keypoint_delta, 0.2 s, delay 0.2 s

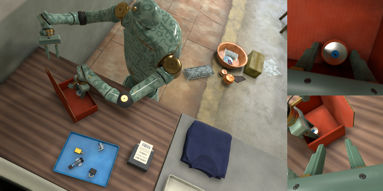R -356 1024 779, 21 66 -72, -96 1 -27, 39. L -205 1197 649, -19 97 -13, -58 0 82, 62. Base. Camera 1226, 15 86 48, 98 -18 0

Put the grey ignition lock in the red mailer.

R500500500 L502487502 B500500500
